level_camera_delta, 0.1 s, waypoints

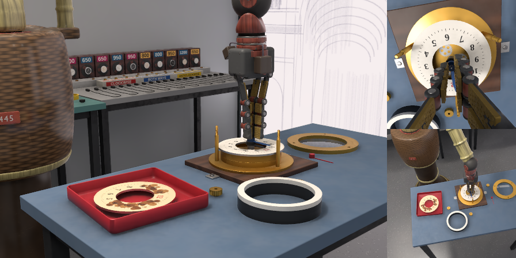R 125 250 1037, 1 100 0, 83 -1 56, 9. Camera 334, 0 23 97, 100 1 0

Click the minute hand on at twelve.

R501505500501499501497
